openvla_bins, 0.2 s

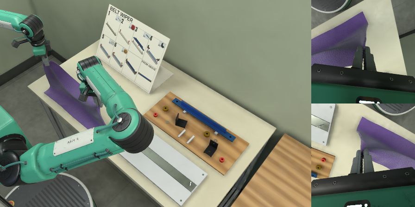R -233 1 1215, 2 63 78, -99 -7 8, 4. L -510 -193 1371, 1 62 79, -23 -77 60, 4. Base. Camera 1131, -1 -62 -79

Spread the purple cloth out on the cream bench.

143 130 158 128 128 128 0 144 130 158 128 128 128 8 128 128 128
